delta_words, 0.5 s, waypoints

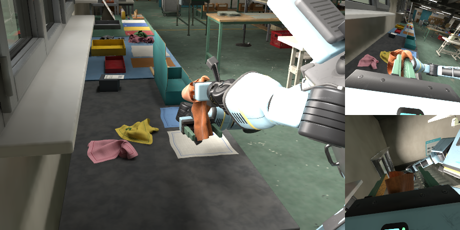R 116 503 1011, 26 -5 -96, 97 -1 26, 80. L 98 345 1034, -26 18 95, 97 1 26, 8. Base. Camera 710, 1 40 92, 100 -2 0

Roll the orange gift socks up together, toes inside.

R right 0 close 14 L right 0 tipaway 0 close 1 B500500500
